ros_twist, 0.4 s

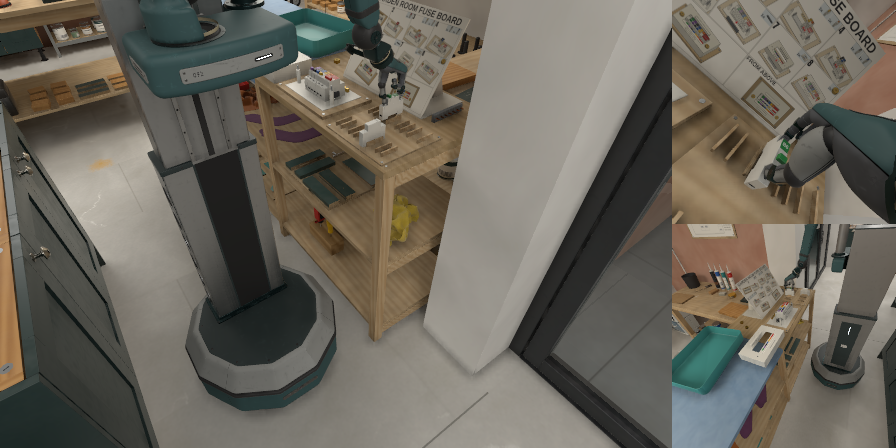R 40 549 942, 0 0 -100, -1 100 0, 25, tips 15 18 124, 16 73 125, 6 44 64. Base. Camera 886 -216 1486, -61 40 -68, 57 82 -3

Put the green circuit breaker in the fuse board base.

twist: {linear: {x: -0.002, y: -0.074, z: 0.171}, angular: {x: 0.00, y: 0.00, z: 0.00}}
gripper: {position: 0.010}
thumb: {thumb_x: 0.000, thumb_y: 0.000, thumb_z: 0.000}
index: {index_x: 0.000, index_y: 0.000, index_z: 0.000}
middle: {middle_x: 0.000, middle_y: 0.003, middle_z: -0.001}
cmd_vel: {linear: {x: 0.000, y: 0.000}, angular: {z: 0.000}}
